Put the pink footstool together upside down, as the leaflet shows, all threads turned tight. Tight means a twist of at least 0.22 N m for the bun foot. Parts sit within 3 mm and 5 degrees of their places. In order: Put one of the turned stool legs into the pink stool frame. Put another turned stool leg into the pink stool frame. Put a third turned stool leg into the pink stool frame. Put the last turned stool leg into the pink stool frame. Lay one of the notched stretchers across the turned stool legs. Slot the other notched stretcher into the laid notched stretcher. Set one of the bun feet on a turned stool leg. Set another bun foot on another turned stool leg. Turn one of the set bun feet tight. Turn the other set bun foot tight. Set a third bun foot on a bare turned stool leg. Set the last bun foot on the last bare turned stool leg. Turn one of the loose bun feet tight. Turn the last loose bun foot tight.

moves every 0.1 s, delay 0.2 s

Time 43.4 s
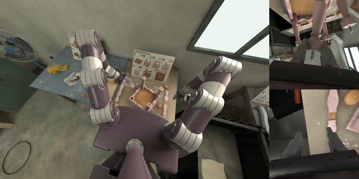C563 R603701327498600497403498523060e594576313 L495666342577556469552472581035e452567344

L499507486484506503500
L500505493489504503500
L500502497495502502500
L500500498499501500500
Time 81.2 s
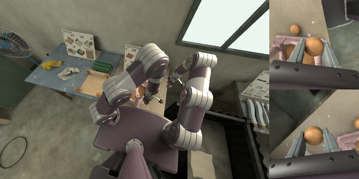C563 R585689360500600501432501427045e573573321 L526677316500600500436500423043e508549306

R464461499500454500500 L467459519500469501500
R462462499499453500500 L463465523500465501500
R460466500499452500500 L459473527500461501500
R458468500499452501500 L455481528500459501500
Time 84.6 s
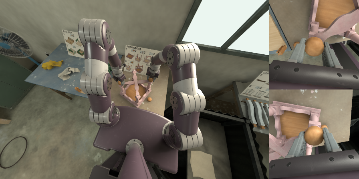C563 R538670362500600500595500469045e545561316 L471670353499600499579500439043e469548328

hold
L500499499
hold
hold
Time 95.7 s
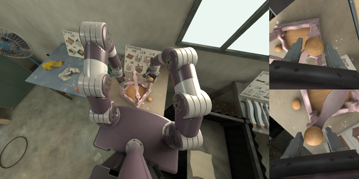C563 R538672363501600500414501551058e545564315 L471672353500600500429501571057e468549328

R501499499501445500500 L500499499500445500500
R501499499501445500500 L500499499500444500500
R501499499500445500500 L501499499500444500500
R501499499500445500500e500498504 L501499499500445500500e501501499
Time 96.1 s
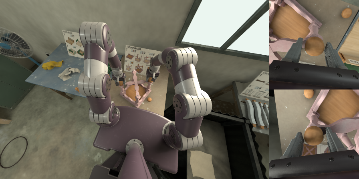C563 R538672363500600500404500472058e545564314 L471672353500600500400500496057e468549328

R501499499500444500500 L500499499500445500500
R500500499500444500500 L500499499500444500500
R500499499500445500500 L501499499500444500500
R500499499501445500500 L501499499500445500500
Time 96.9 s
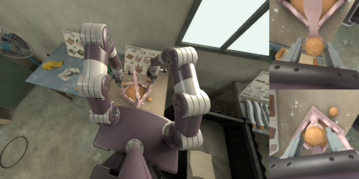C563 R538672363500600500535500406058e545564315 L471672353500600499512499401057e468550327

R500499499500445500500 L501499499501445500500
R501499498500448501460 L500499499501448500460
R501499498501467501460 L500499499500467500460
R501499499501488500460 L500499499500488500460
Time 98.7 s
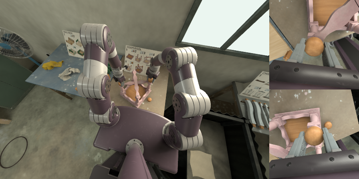C563 R538672363500600500567500426044e545564315 L471672353500600499548499412043e468550327

R501500499500555499500 L500500498500555500500
R501500498500555500500 L500500499500556500500
R501500498500555500500 L501500499499556500500
R500500499499556500500 L501500499500555500500
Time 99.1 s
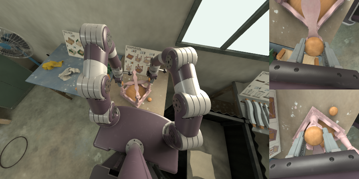C563 R538672363501600500491500400044e545564315 L471672353500600499468499405043e468550327

R500500499499556500500 L500500498500555499500
R500500498500556500500 L500500499500556499500
R500500498500555500500 L501500499500556500500
R500500499499555500500 L501500499500556500500
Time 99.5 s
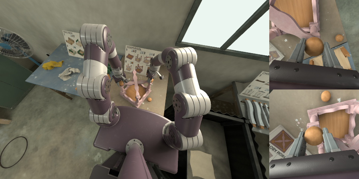C563 R538672363501600500421500439044e545564315 L471672353500600499409500459043e468550327

R500500499499556500500 L501500499500555499500
R500500499500556500500 L500500499500555499500
R500500499500555500500 L501500499500556499500
R501500499500555500500 L501500499500556499500
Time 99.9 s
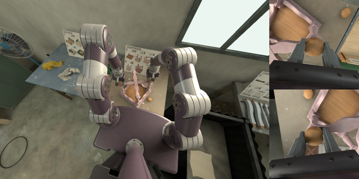C563 R538672363501600499401501517044e545564315 L471672353500600499408500539043e468550327

R501500499500556500500 L501500499499555499500
R500500498500556500500 L501500499499555499500
R500500499500556500500 L501500499500556499500
R500500499500556500500 L501500498500556499500
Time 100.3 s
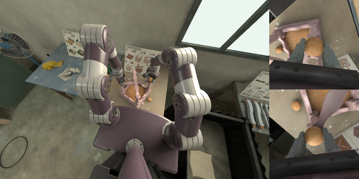C563 R538672363500600499445501584044e545564315 L471672353499600499466501594043e468551327

R500500499499555500500 L501500498500555500500
R500500499499551500514 L501500499499552500514
R501500498500533500500 L501500499499533500500
L500499499500512500500
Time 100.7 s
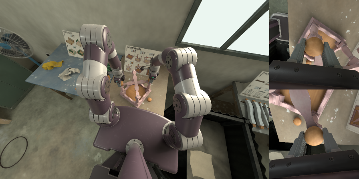C563 R538672363500600500524500597044e545564315 L471673353500600500546501589044e468551327

hold
hold
R500499499500500500500
hold
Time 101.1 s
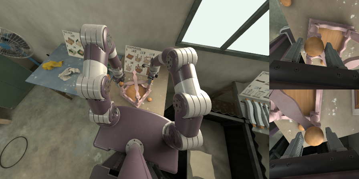C563 R538672362500600500542500591058e545564315 L471673353499600499563501578057e468551327

hold
hold
R500499499500477500500 L501499499500477500500
R500499499500454500500 L501499500500454499500
R501499499500445500500 L501499500500445500500
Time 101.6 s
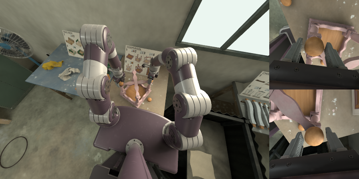C563 R538672362500600499531501595058e545564315 L471673353500600499552501585057e468551327

R501499499500445500500 L501499499500445500500
R501499499500444500500 L501499499501445500500
R500499499500444501500 L500499499501444501500
R500499499500445501500 L500499498500444501500
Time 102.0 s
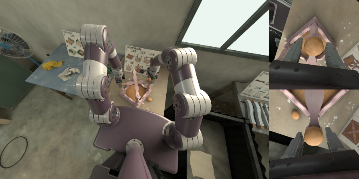C563 R538672363501600499451501587058e544564315 L471673353500600499473501596057e468551327

R501499499500445500500 L501499498500445500500
R501499498501444500500 L501499499500445500500
R501499498500444500500 L500499499500444500500
R501499499500445500500 L500499499500444500500
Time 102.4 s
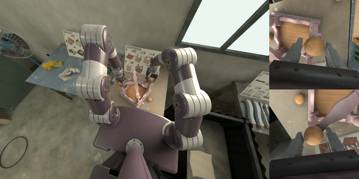C563 R538672363500600500403500523058e545564315 L471672353500600499411500546057e468551326

R500499500500445500500 L500499499500445500500
R500499499500445500500 L501499499500445500500
R501499498500444500500 L501499499501445500500
R501499498500444500500e500500499 L501499499501445500500e500499504
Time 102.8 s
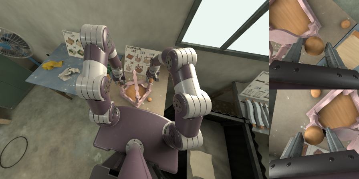C563 R538672363501600500417500445058e544564315 L471672353500600499406499466057e468551326

R501499499500445500500 L500499498500444500500
R500499499500445501500 L500499498500444500500
R500500499500444501500 L500499499500445500500
R501499499501444500500 L501499499500445500500
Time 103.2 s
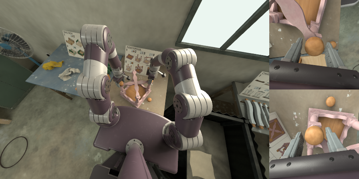C563 R538673363500600500484500401058e545565315 L471673353500600499462499408057e468551327

R501499498501445500500 L501499499500444500500
R500499498500445500500 L501499499500444500500
R500500499500444500500 L500499499501445501500
R500500499500444500500 L500499499500445501500
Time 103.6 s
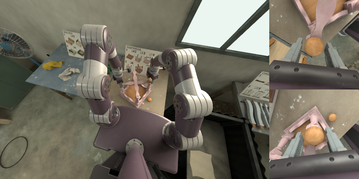C563 R538673363500600500562500421058e545565314 L471673353500600499542498409057e468551327

R501499499501449500460 L501499499500448500460
R501499499501468500460 L501499499500467500460
R501499499500488500460 L500499498501488500460
L500499498501499500490
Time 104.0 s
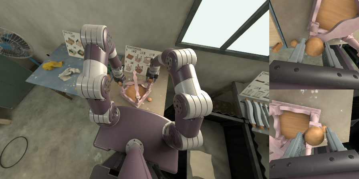C563 R538673363501600500598499479058e545565314 L471673353500600499590499457043e468551327

R500499499500500501460 L500499499500501500490
R500499499500500501490 L500499499500500501490
R500499499500500500490
R500499498500500500490 L500499499500500500500
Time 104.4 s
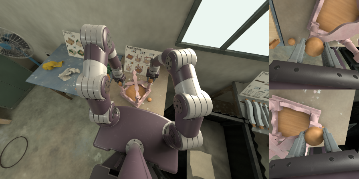C563 R538673363500600500598500481044e545565314 L471673353500600499591499458043e468551327

hold
hold
hold
hold
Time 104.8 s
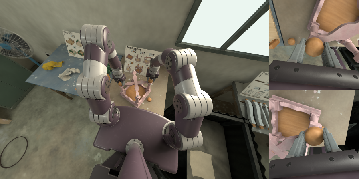C563 R538673362501600500598499481044e545565314 L471673353501600499591499458043e468551327

hold
hold
hold
L500499498
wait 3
R500499499500524500500 L501499498500524500500
R501500499500548500500 L501500498500547500500
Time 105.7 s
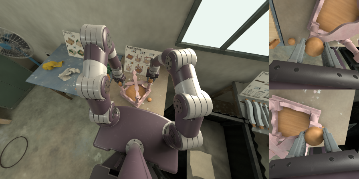C563 R538673362501600500598499481044e545565314 L471673353501600499591499458043e468551327

R501500499501557500500 L501500498500556500500
R501500499501557500500 L501500498500557500500
R501500499500557500500 L501500499500558499500
R501500499500557500500 L501500499500557499500
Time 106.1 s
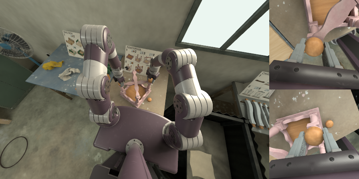C563 R538673363501600500557500418044e545565315 L471673353500600499536499407043e468551327

R500500498500557500500 L500500498500557499500
R500500498500557500500 L500500498501557499500
R500500499500557500500 L501500498501557499500
R500500499500557500500 L501500499500557500500
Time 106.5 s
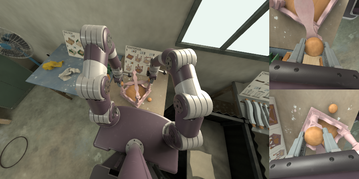C563 R538673362501600500477500403044e545565314 L471673353501600499454499411043e468551327

R501500499501557500500 L500500499500557500500
R501500499501557500500 L500500499500557499500
R500500499500558499500 L500500499500557499500
R500500499500558499500 L501500499500557499500
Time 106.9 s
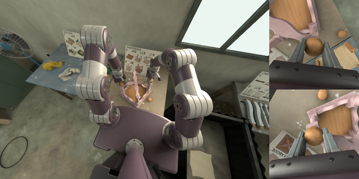C563 R538673362501600500412500453044e545565315 L471673353500600499403500476043e468551327

R501500499501557499500 L501500499500558499500
R501500499501557500500 L501500499500558499500
R501500499500557499500 L501499499500557499500
R500500499500557499500 L501499498500557499500
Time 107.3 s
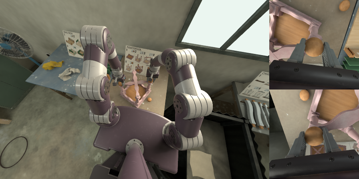C563 R538673362500600500407501536044e545565315 L471673353500600499418500557043e468551327

R501500499500557499500 L501499498499557499500
R501500498500555499500 L501499499499555499500
R501500498500543499500 L501499498499543499500
R501500498500530499500 L501500498500530500500
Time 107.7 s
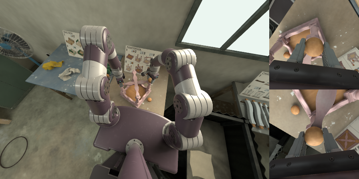C563 R538673362500600499464501593044e545565314 L471673353500600499487501599043e468551326

R501500498500523500500 L500499498500523500500
R501500499500522500500 L500499498499522500500
R501500499500522500500 L500499499499522500500
R501500499500522500500 L501499498500522500500
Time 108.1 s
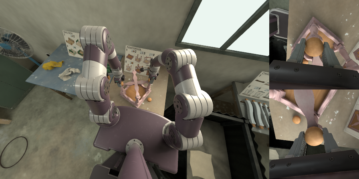C563 R538673362500600500503500600044e545565314 L471673353500600499526501596043e468552326

R501500499500522500500 L501499498500522500500
R500500499500521500500 L501500498500521500500
R501499499500494500500 L501499499500493500500
hold
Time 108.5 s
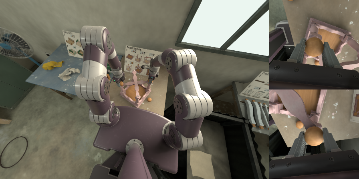C563 R538673362500600500533500594044e545565314 L471673353500600499556501583043e468552326

hold
hold
hold
R501499499500505500500 L501499499500506500500
R501499499500510500500 L501499499500511500500
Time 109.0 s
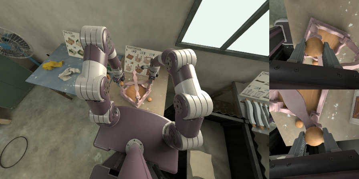C563 R538673362500600500522500598043e545565314 L471673353500600499544501590043e468552326

R501499499500509500500 L501499498500509500500
hold
hold
L501499498500514500500
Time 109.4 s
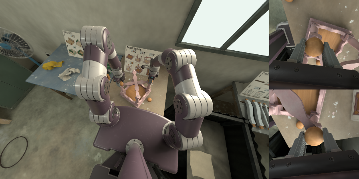C563 R538673362500600500530500595044e545565314 L471673353500600499553501585043e468552326

L501499498500526500500
L501499498500520500500
hold
hold
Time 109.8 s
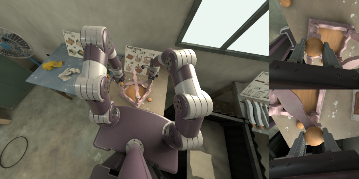C563 R538673362500600500531500595043e545565314 L471673353500600499571501571043e468552326

hold
L501499498501511500500
L501499498501520500500
L501499498500516499500
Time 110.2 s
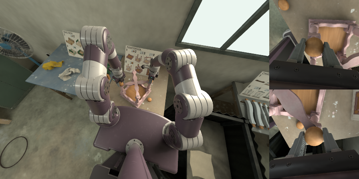C563 R538673362500600500531500595043e545565314 L471673353500600499573501568043e468552326

hold
hold
hold
R501499499500501500527 L501499498500502500526
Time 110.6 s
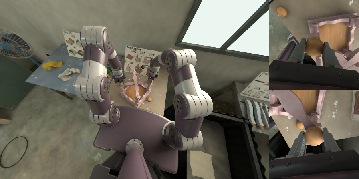C563 R538673362500600500531500595043e545565314 L471673353500600499584500555043e468552326

hold
hold
hold
R501493498 L501493499
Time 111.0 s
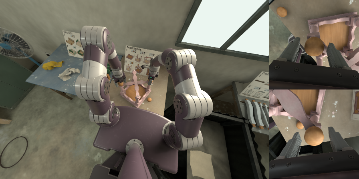C563 R538673363500600499532500595070e545565314 L471673353500600499585501553069e468552326

R503482497 L502483498
R505469496501497500500 L504471497
R508459495501492500500 L506461496
R510452493500484500500 L505454494500500500503
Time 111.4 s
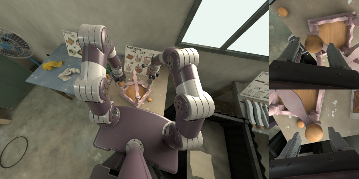C563 R539666362500600500530500595070e546561311 L472667353500600499585500553069e468547321

R512450491499475500500 L503450492
R512458487499466500500 L495459489500498500500
R513471484499458500500 L482477483499495500500
R512488482499453500500 L474500481499483500500
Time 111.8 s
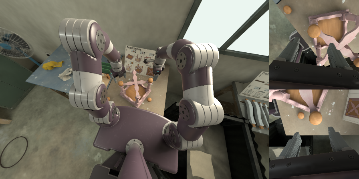C563 R543647359500600501496499600070e549549302 L472648350500600500584500554072e466537306

R509504482499451500500 L473521484499467500500
R507519482499451500500 L475534488499456500500
R506529483500452500500 L476539490499453501500
R505537482500452500500 L477540490500452501500
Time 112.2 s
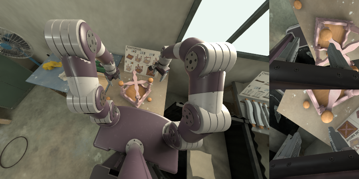C563 R548647352500600500432500573070e551546298 L461654344502600499555500584072e462538308

R503542482500453500500 L477541490500452501500
R502546482500454500500 L477543491500451501500
R500548483501456500500 L478544492500451501500
R499550485501458500500 L478544493501452501500
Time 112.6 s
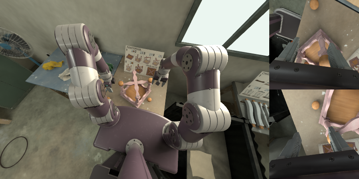C563 R549665344500600499401500512070e551553302 L452672341501600499487501599072e455548320

R498550487501459500500 L478544493501452501500
R496549488500460500500 L478544493500452501500
R495549489500462500500 L479544493500451501500
R493550491501462500500 L479544494500451501500
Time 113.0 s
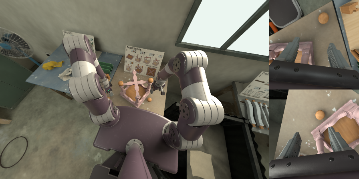C563 R548687339500600499412499452070e550566311 L442691339501600499426502567072e445565329

R491550493501462500500 L479543496500452501500
R489545495501465500500 L481539498500456501500
R488536498501471501500 L484531499500463501500
R491523499501480501500 L489520499501475501500
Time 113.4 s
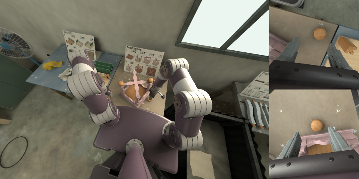C563 R544709336501600499450499413070e546584319 L434709338501600499400501504072e437583331

R496510500 L495508499501489501500
R500501499501498500500
R501499499
hold
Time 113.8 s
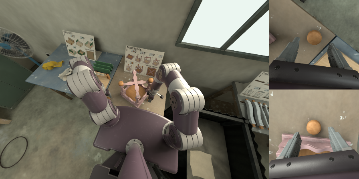C563 R542715336501600499467500406070e544589320 L431715338500600499402500482072e435588330

hold
hold
R500511500 L500511499500499500500
R499523500501500501500 L499523499500498501500
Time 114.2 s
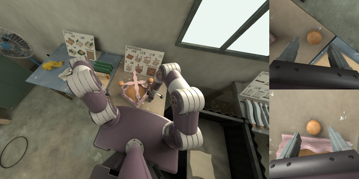C563 R541715336501600499467500406070e544589320 L431715338500600499402500482072e435588330

R499526500 L499526500
R500523500 L500522500
R501517499 L501517499
R501512499 L501511498
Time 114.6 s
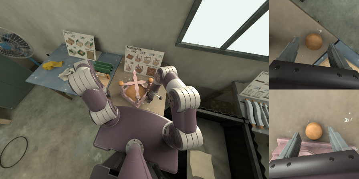C563 R541725336500600500467500406070e543599322 L430725338500600499402499480072e434598331

R501506499 L501505498
L500501499
hold
R500499498500500500460 L500499499500500500460
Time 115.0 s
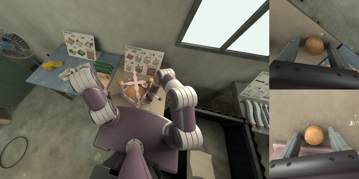C563 R541729337500600500467500406070e543603323 L430729338499600499402499480072e434602331

R500499498500500500460 L501499499500500500460
R501499499500500500460 L501499499500500500460
R501499499500500500460 L501499499500500500460
R501500499500500500490 L500499499500500500490
